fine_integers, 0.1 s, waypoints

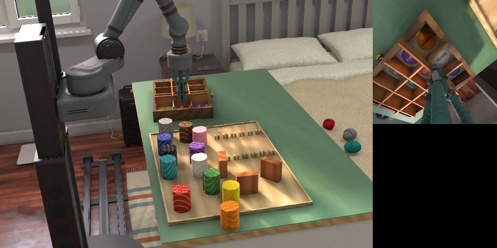R 432 157 65, 0 0 -100, -11 -99 0, 10. Base. Camera 156 -1715 861, 14 89 -44, 98 -18 -5
43185,15687,6524,-31357,1809,56,957,0,0,0

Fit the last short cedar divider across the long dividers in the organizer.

43185,15687,6024,-31353,1816,48,34,1,1,0
